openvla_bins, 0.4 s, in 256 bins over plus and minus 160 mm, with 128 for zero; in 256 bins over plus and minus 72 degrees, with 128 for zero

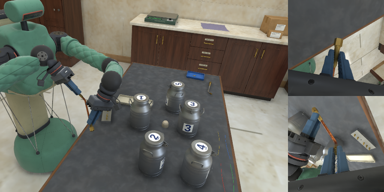R -304 -19 954, 56 71 43, -69 10 72, 7. L -234 114 934, -47 85 23, -60 -11 -80, 11. Base. Camera 1563, 7 -84 -54

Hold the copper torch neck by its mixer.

128 128 128 128 128 128 50 128 128 128 128 128 128 0 128 128 128
